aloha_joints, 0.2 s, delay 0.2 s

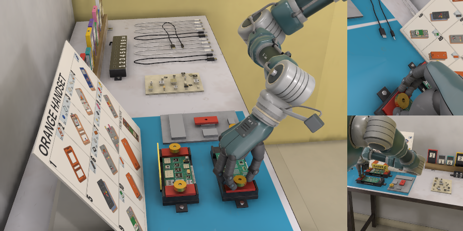R joints 50 17 -83 109 17 -82 68, 448 114 45, 1 -1 -100, 95 32 0, 27, tips 16 25 124, 24 67 125, 6 68 124, -10 42 56, -22 41 51. Torso joints 707. Base. Camera 630 741 616, -7 -84 -54, -100 9 -2
[0.876, 0.305, -1.444, 1.898, 0.304, -1.438, 1.194, 0.29, 0.016, 0.025, 0.124, 0.024, 0.067, 0.125, 0.006, 0.068, 0.124, -0.010, 0.042, 0.056, -0.022, 0.041, 0.051, 0.707, 0.000, 0.000, 0.000]

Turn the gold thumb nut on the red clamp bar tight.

[1.112, 0.451, -1.596, 1.806, 0.949, -0.824, 0.270, 0.33, 0.015, 0.023, 0.125, 0.024, 0.069, 0.125, 0.006, 0.070, 0.125, -0.010, 0.040, 0.062, -0.022, 0.039, 0.058, 0.707, 0.000, 0.000, 0.000]
